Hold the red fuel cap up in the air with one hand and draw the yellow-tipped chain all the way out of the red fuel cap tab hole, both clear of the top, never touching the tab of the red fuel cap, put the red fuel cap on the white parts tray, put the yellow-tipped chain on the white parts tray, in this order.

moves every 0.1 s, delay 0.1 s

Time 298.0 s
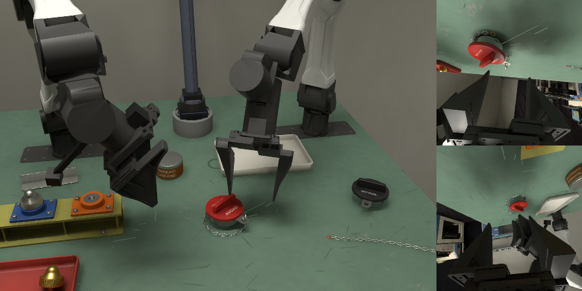C531 R478608398566574513474505597075 L515620409484572432597500477075

R508501504503494498500 L496501491498501498460
R513502505505490496500 L491496483495501498467
R519504506507484494500 L487496475494501499500
R524506509509479492500 L484495470492501499500
R526507510510475490500 L487504475493501499500
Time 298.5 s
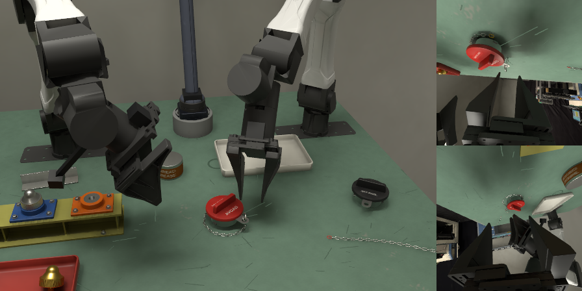C531 R480608398566572519469503595075 L514621408485572433597498477035

R525509512510474488500 L494515486496501498500
R524514509507477488500 L498519494
R522519507504482489500 L500518497
R516523508503487492500
R511524510503492495500
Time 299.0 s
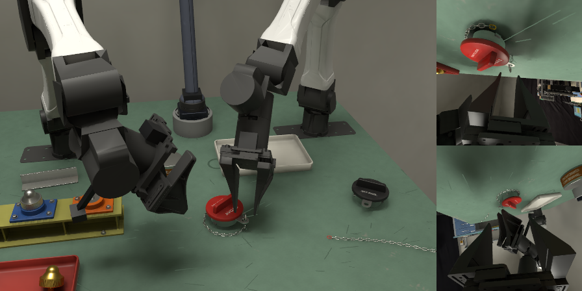C531 R488614398565563542445501584075 L512624402485570430597497476031

R507518509
hold
hold
hold
R504505502502499498500 L503511500500500498491
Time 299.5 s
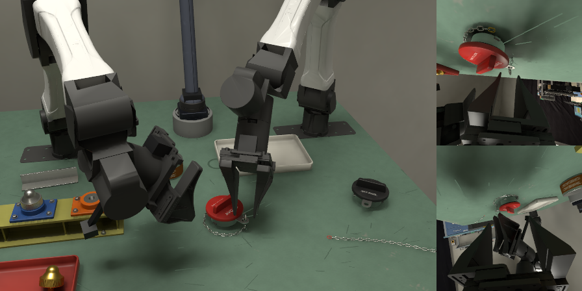C531 R489618400565561546442501581075 L512624402485569429597497476031

L504514500
L504514500501500498500
L504513501
hold
hold
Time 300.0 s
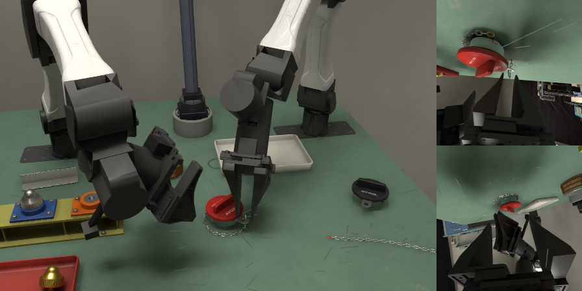C531 R489618400565561546441502581075 L512626402485569429597497476022

L502507500500500499478
hold
hold
hold
R504506503502499499465 L502506501
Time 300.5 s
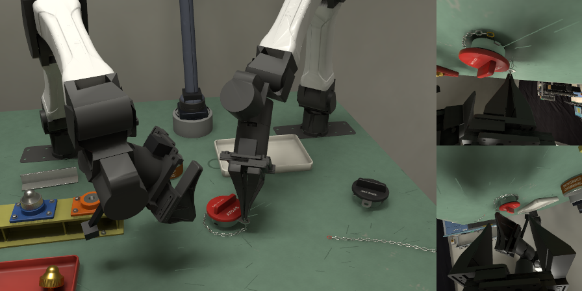C531 R490618400565561546441502581075 L512626402485569429597497476002

R508506506500500500500 L501496501500501500500
R514507511498501502500 L500486501499503501500
R525511519496501502500 L503484504497509502500
R535511524494501501500 L506483508493516504500
R541508523490501499500 L510484511491522504500
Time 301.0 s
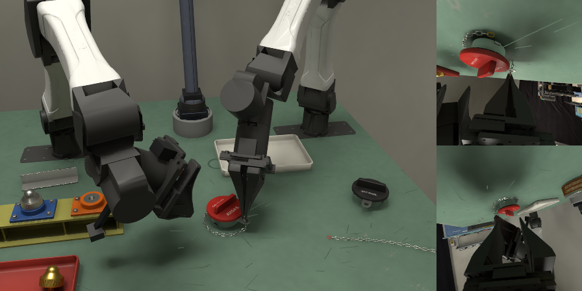C531 R492621403564561547441499581040 L512625402484569429597497475002

R542508517489502497500 L511489512489526504500
R535515511492503498500 L507490510489526504500
R526521505 L501488506489524504500
R517522500496504500500 L497487502490519504500
R508522499 L494487499492514503500
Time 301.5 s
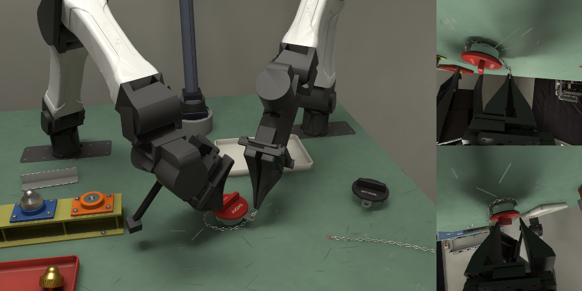C531 R505626413564563544440505580040 L518623407466563430589498455002

hold
L495492499
hold
R499511502500500503500
hold
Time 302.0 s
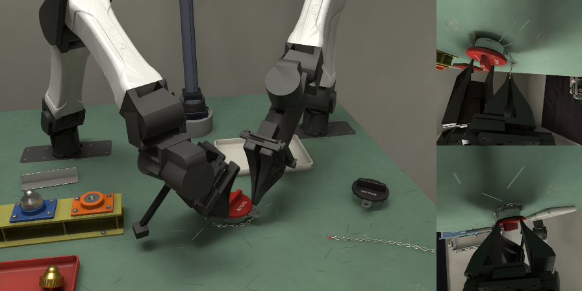C531 R507629412565563541442507581040 L517621407457559432584498446002

hold
R502496501499498501500 L500487499
R505484501498497500500 L502481501498501500500
R511484505499493499500 L506483507500501500500
R517489508500490498500 L510489514502501499500
R517499511501489499500 L513493517
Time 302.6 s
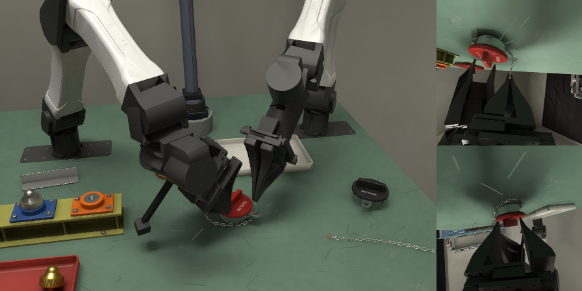C531 R509624412565563542440510579040 L517618408457559431584497445002

R513511513503490500500 L514496517
R507515513 L512500516
hold
R503505506502497500500
R504501503
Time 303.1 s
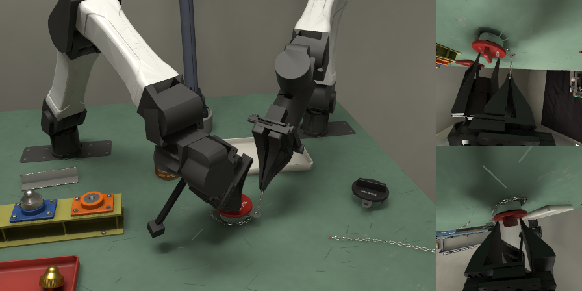C531 R512627414561563547434508575040 L520616411457559431584497446002

hold
R504500503501498499460
hold
hold
hold
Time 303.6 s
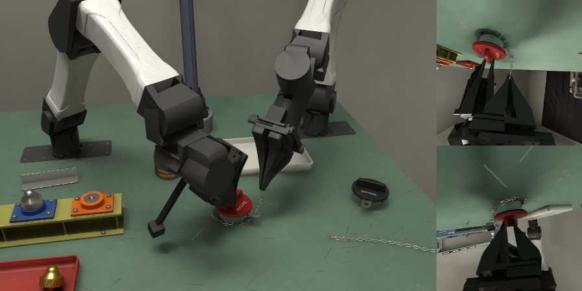C531 R512627414561563547434508574008 L520616411457559432584498445002

hold
R504494503501500499500 L503494504501501499500
R504483502501501499500 L502481501499501500500
R504472502500502500500 L501467501
R503460501499503501500 L499453501
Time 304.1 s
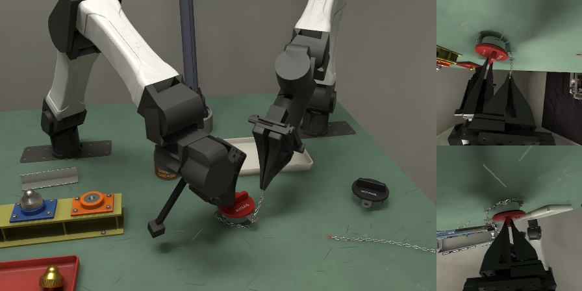C531 R512626415561563548434507575007 L521615412458561433584498445002

R504447502498505500500 L498442501
R504437504497506499500 L499439506498500500500
R503429509497507499500 L503442511501499499500
R504426513498508498500 L506446516503498499500
R507428515498509497500 L508447519504497498500
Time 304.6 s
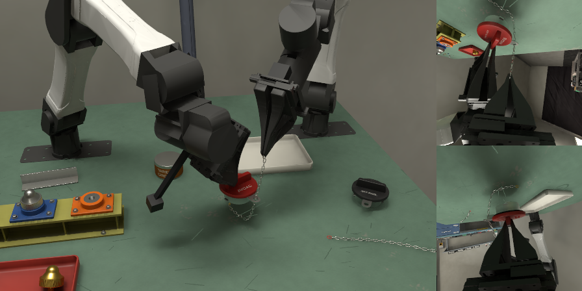C531 R513610415563565543438508578007 L519593411456555429584496445002

R509434516498510496500 L509449523
R507448519499511497500 L508451525
R504464523500510499500 L507454527
R503478525500510499500 L506461525506499498500
R502492527 L505468522507499498500
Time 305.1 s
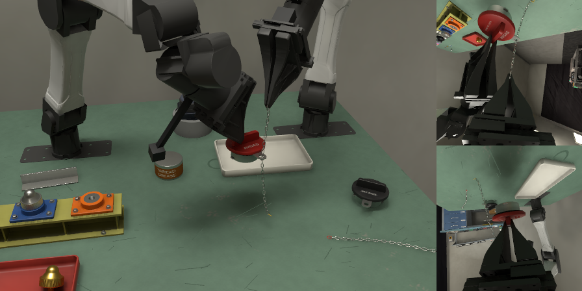C531 R515594423568564536446510584007 L521573415457555428584496446002

R503501526501507500500 L504467518
R506503523500506498500 L503464515
R508501518 L501460511
R508500515497504495500 L501458509506499497500
R508497511 L502460507
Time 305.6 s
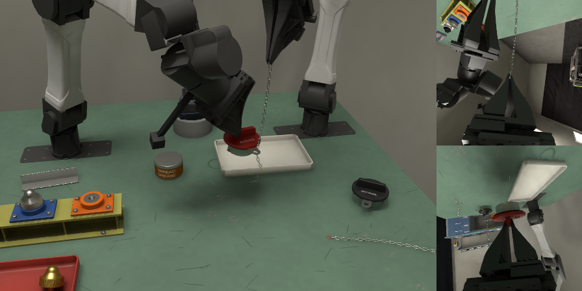C531 R515600432566566536449504586007 L520557418457555429584497446002

R508497508 L503464506
R507496506 L504474507
R506495504 L504484507
R505493502 L504492507
R505491501 L503498507
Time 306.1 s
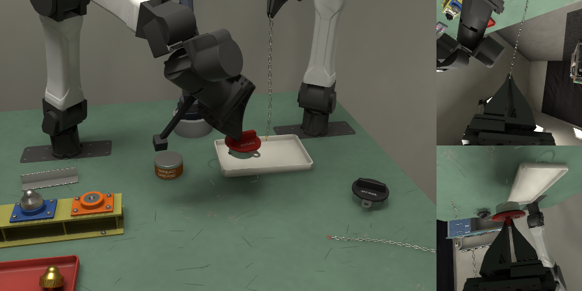C531 R516603435568565534451505587007 L520540417457555429584496446002

L503502506507500497500
hold
L502506505
hold
hold
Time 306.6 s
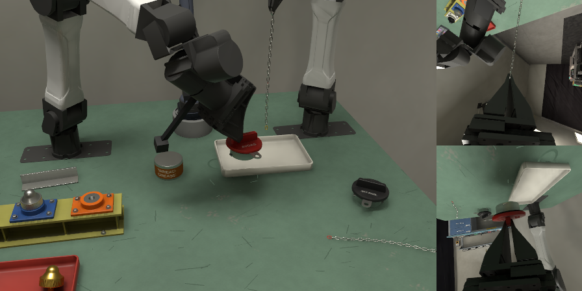C531 R516603435568565533452506587007 L521539418458559431584497446002

hold
hold
hold
hold
hold
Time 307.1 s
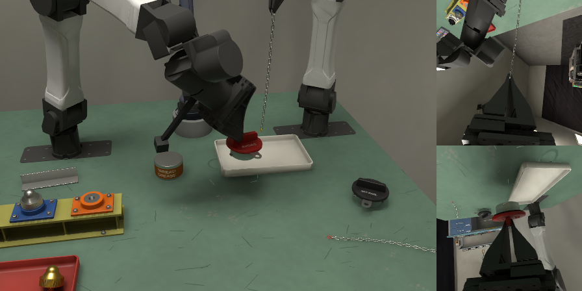C531 R516603435568565533452506587007 L521540419458560431584497446002

hold
hold
hold
hold
hold
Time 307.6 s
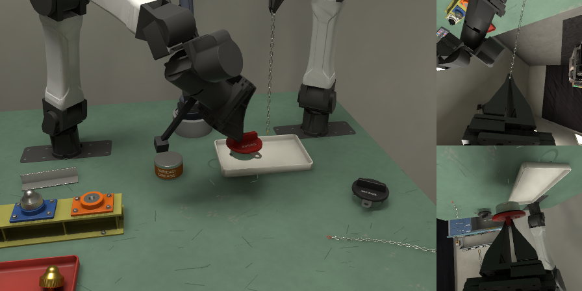C531 R516603435568565533452506587007 L521540419458560431584497446002

hold
hold
hold
hold
hold
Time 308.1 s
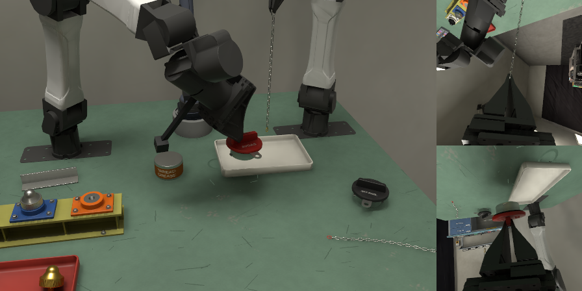C531 R516603435568565533452506587007 L521540419458560431584497446002

hold
hold
hold
hold
hold
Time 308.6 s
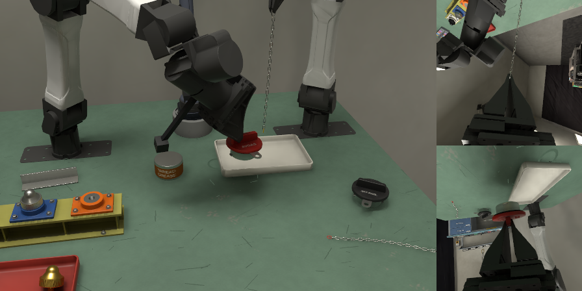C531 R516603435568565533452506587007 L521540419458560431584497446002

hold
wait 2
R503492508498505496500 L501499502500501500500
R503494515498510496500 L502497504498501500500
R503495526498516496500 L503498506498502500500
R505492534498521494500 L503500508
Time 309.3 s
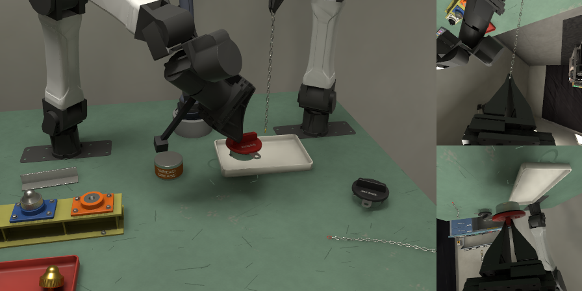C531 R516604437569565531453506588007 L521540418458559431584497446002

R509489536498525493500 L504500509497503501500
R512487534499529491500 L503500510
R514487531499532490500 L503501511496504502500
R514491529499534490500 L504502512496504502500
R513504528500534493500 L504504514496505502500
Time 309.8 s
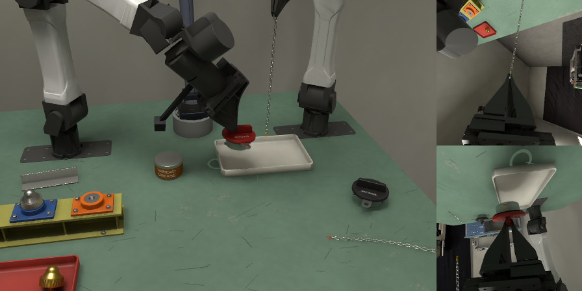C531 R515607455573567515474507596007 L523543423457561433583497445002

R512517525500533495500 L505507517496505502500
R509526516500528495500 L505509520497506502500
R508531506500523494500 L506511522497507502500
R507535498 L507513523496507502500
R508535495 L508515525496508502500
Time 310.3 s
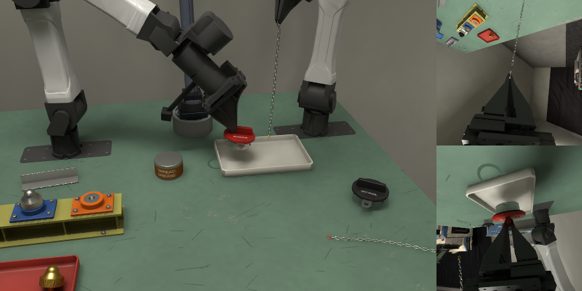C531 R515617466574567494501508600007 L526548431454560435581498441002

R510526495 L509516527496508502500
R509521497 L509516527496509502500
R503524498499503499500 L508516528497509503500
R497526498 L507518529497509502500
R492526499 L507522532500510501500
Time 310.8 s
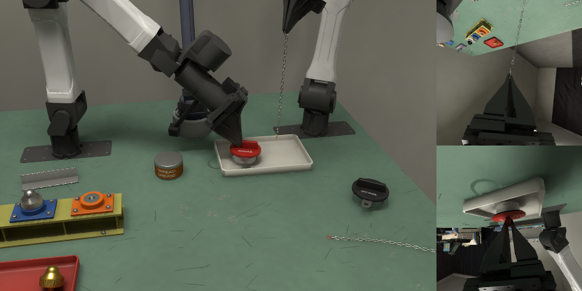C531 R519622465580559489508507599007 L531555442449559437576498436002

R489526499499501507528 L508525535502510500500
L509524534502509500500
R486524499499501508500 L508525534503509500500
R487509500 L507524532503509500500
R487495500499501507500 L505523529503509500500
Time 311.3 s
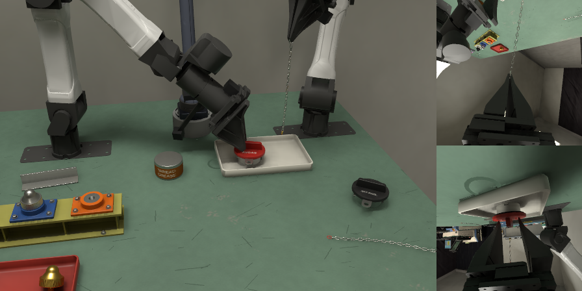C531 R521622465581557489509507599035 L534562452444558440572498431002

R482481500500501507500 L504521526503508500500
R476469499502501506500 L503519524502508500500
R465464494504502503500 L502516521502507501500
R454465487505503501500 L502515519
R444471481505504501500 L501512516502506500500
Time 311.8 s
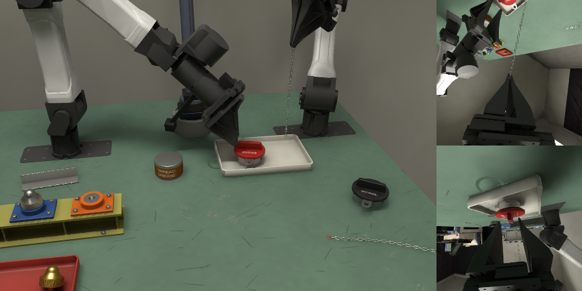C531 R515615464579560489509506599035 L537568460441558444568499427002

R439481477505504502500 L500511514502506500500
R441492481504503504500 L499509512
R450498488504501505500 L499509511
R464503495
hold
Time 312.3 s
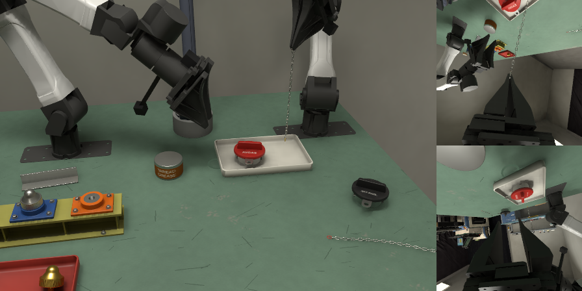C531 R499603456582556485517502599035 L537570463439558446566499425002

hold
hold
hold
hold
R494507501501499503500 L499514506502505500500
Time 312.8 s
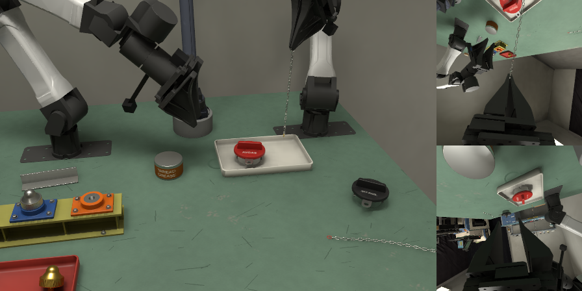C531 R495603456580558487516501599035 L537571464438558447565499424002

L499526507503510500500
L499543506504516499500
L497556505505522499500
L495561505504527499500
L494561503502530499500
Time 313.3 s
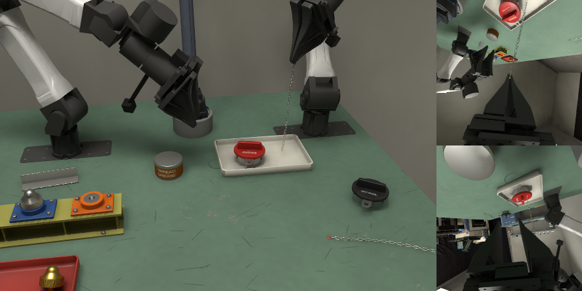C531 R495604456580558487516500599035 L538580464436560452560502420002

L494559499497531499500
L494556494493531499500
L494556493491531500500
L495555492491530499500
L498557492491529498500
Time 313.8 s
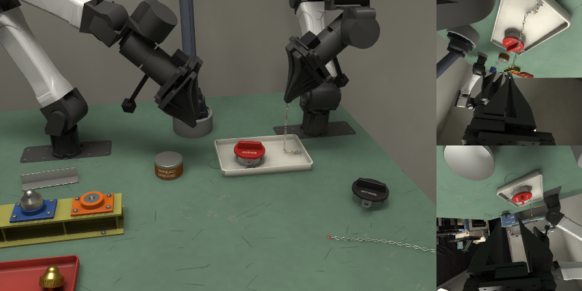C531 R495604456580558487516500599035 L537603466426564479533507406002

L501557493491526496500
L502551493491521496500
L502543493
L502533491
L502525491
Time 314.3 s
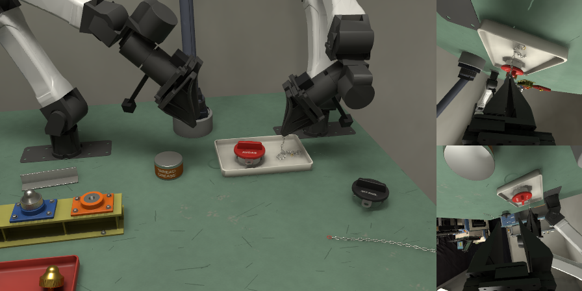C531 R495604456580558487516500599035 L537623466424565499507507401002

L502517492494503498500
hold
hold
hold
L501505500499501499522
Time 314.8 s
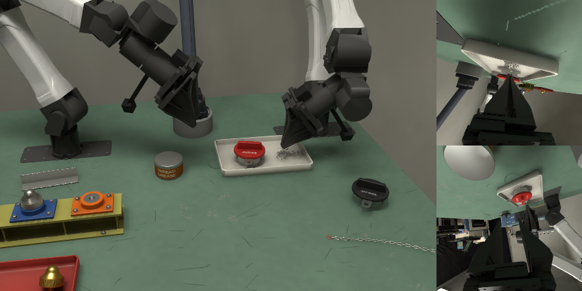C531 R495604456580558487516500599035 L537628464424565497504500400002

hold
hold
hold
L501504501
L501495500499501500500
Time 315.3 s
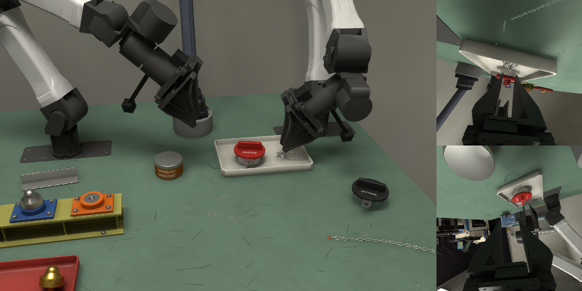C531 R495604456580558487516500599035 L537629464424565497504500400024

L501480499498501501500
L504464497498499502500
L508449492499497503500
L513444484500493505500
L517445477502488507500
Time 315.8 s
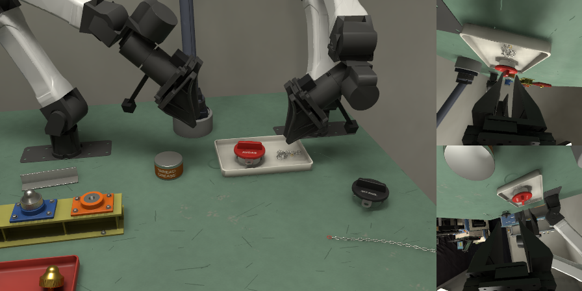C531 R495604456580558487516500599035 L539620460424565493507497400024

L517453475504486508500
L515460475505485509500
L510470482505488508500
L504481491505491507500
hold
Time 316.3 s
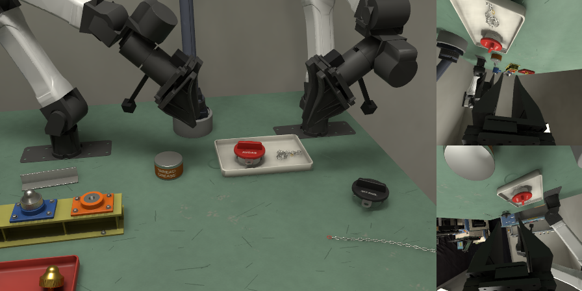C531 R495604456580558487516500599035 L546605450423561481523499403024

hold
hold
L498495499
hold
hold
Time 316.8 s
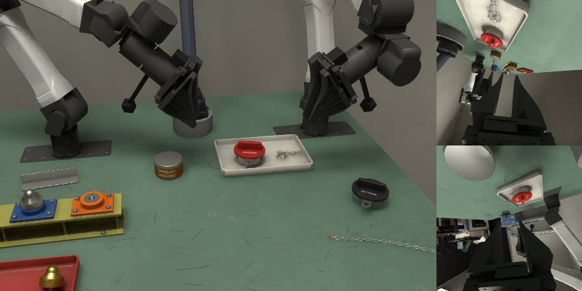C531 R495604456580558487516500599035 L546604450422560481525502403024

hold
hold
hold
hold
hold
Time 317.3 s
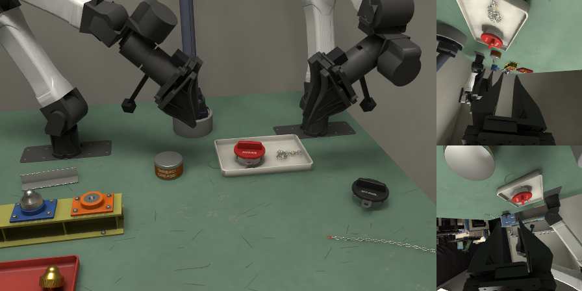C531 R495604456580558487516500599035 L546604450422559481526502403024

done
